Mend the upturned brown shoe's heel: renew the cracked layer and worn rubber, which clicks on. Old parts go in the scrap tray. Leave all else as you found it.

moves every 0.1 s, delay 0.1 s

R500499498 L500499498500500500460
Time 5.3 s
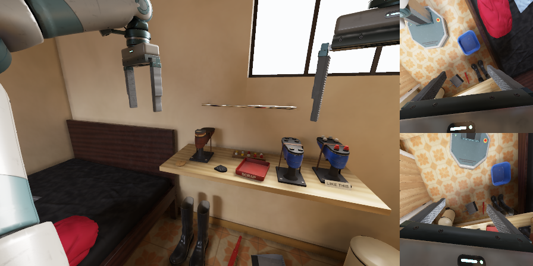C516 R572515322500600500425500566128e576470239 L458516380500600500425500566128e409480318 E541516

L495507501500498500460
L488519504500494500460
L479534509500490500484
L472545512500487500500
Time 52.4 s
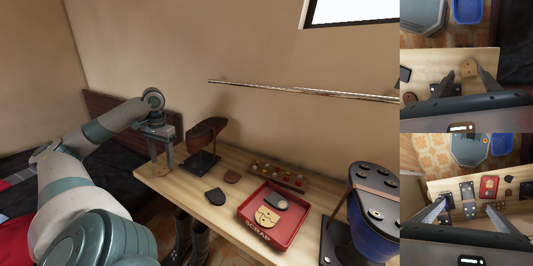C526 R592512304500600500441500581128e577466223 L463602387501600500412501547073e394570354 E554526

L498508500e501507499
hold
L500501499
hold
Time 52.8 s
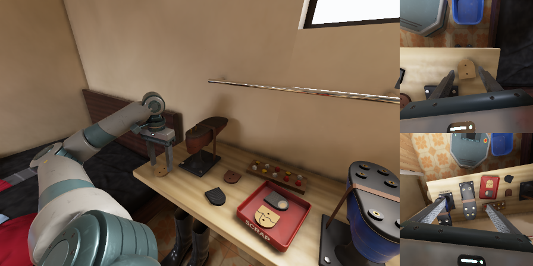C526 R592512304500600500441500581128e577466223 L462605388500600500411500546073e393574353 E554526

hold
hold
L500504498500499500500
L500509498
L499512498
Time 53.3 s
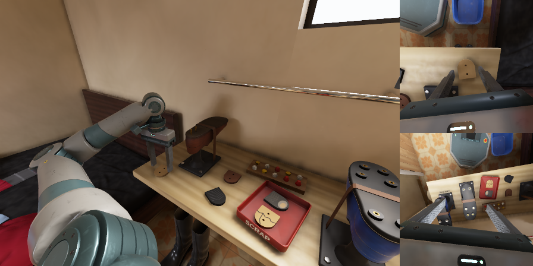C526 R592512304500600500441500581128e577466223 L462606388500600500411500546073e393574353 E554526

L499511498
L499507499
L500503499
hold
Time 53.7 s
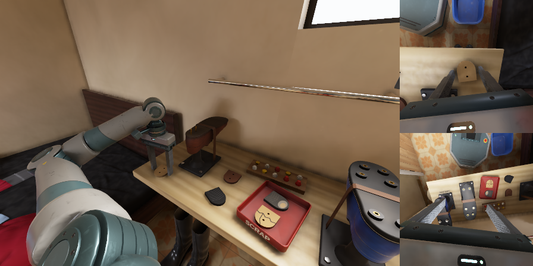C526 R592512304500600500441500581128e577466223 L462610387500600500411500545073e392575352 E554526

L500499499500500500460
L500499499500500500460
L500499499500500500460
L500499499500500500490
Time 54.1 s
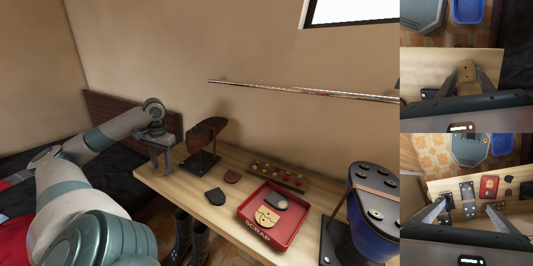C526 R592512304500600500441500581128e577466223 L462610388500600500411500545056e392575352 E554526

L501497498500500500490
L504487494500501500490
L511476488
L524474477500503500500
L537478466500505500500
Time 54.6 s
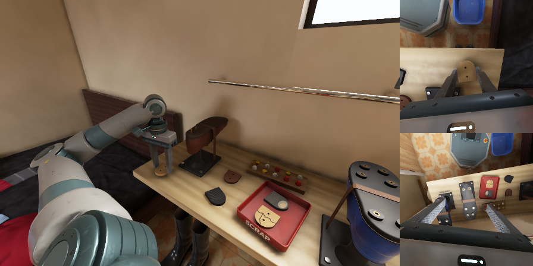C526 R592512304500600500441500581128e577466223 L464605385500600500411500546056e393574353 E554526

L545483459500506500500
L547482457500506500500
L545475460499506500500
L541465465499506499500
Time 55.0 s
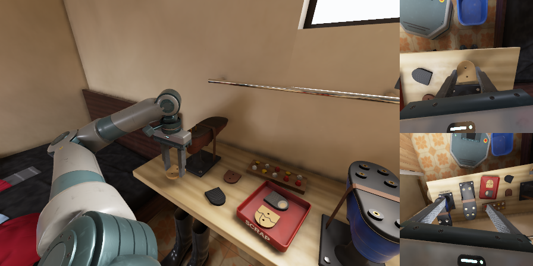C526 R592512304500600500441500581128e577466223 L480599372499600501415499552056e401566362 E554526

L530453476499505499500
L520445487499504499500
L510454495
Re499501503 L504470499e509481504
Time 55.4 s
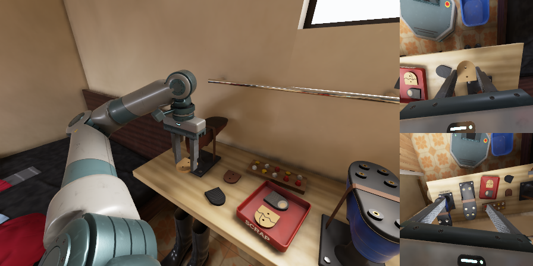C526 R591512304500600500441500581128e576466223 L490583364500600500418500557056e413554371 E554526

L500482501500501500500e502485499
L499485502
L499484502
L499485501e500487498
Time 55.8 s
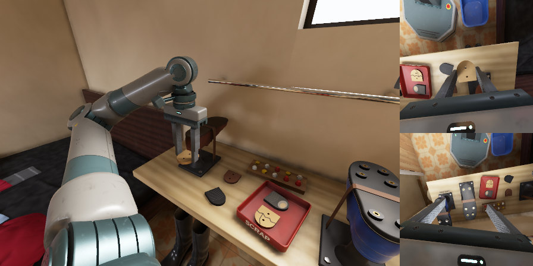C526 R591512304500600500441500581128e576466223 L490576365500600500418500558056e415548371 E554526

L499486501e499486497
L499486501
L499486501
L499485501
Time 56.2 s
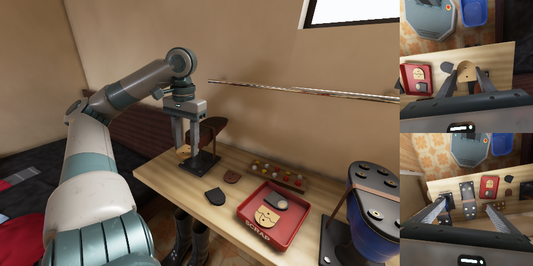C526 R591511304500600500441500581128e576466223 L490571366500600500419500558056e415543371 E554526

L500473508500501500500e501475495
L501459517e501458490
L504455531501501500500e502448486
L508463544e505447485
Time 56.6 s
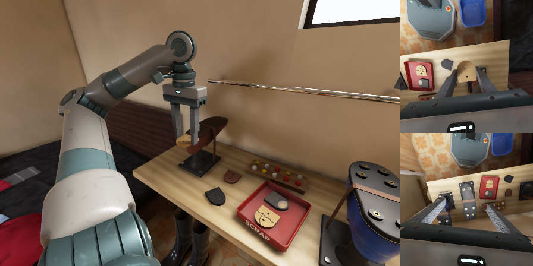C526 R591512304500600500441500581128e576466223 L490561370500600499419501559056e415535369 E554526

L511479554e510450486
L512492559501500500500e514453487
L509506547e512466490
L506516529e506481494
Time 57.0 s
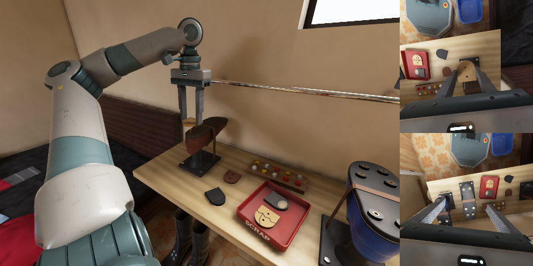C526 R591512304500600500441500581128e576466223 L494554389500600498419501559056e418517364 E554526

L503517512e501494497
hold
L500503500
hold
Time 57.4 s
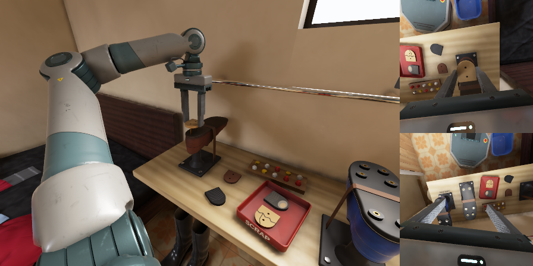C526 R591511304500600500441500581128e576466223 L495559394500600500419500559056e419512362 E554526

hold
L500503499
L500507499
L500511498
L500514498
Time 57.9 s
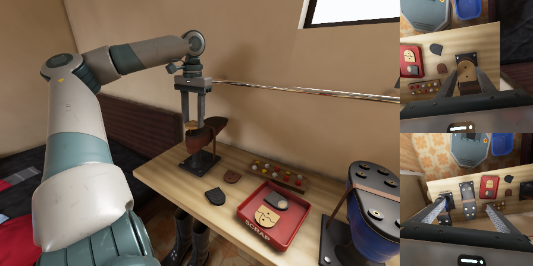C526 R591511304500600500441500581128e576466223 L495561394500600500419500559056e419513362 E554526

L500516498
L500517499
L500512499
hold
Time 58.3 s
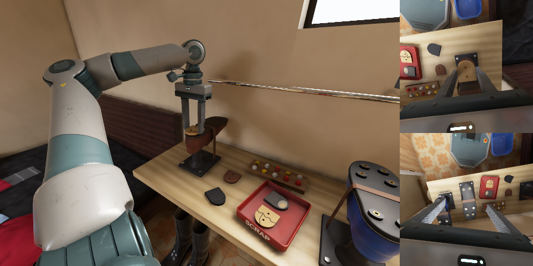C526 R591511304500600500441500581128e576466223 L495567394500600500419500559056e418516363 E554526

hold
L499501498500500500517
hold
hold
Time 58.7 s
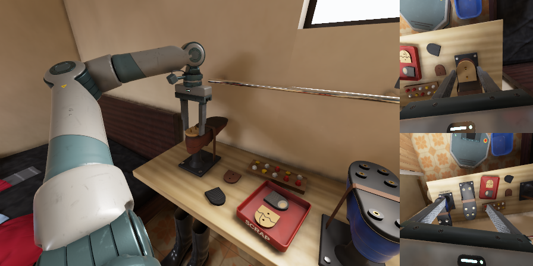C526 R591511304500600500441500581128e576466223 L495568394500600500419500559073e418517364 E554526

hold
L500495498
L500484498
L501470499500501500500
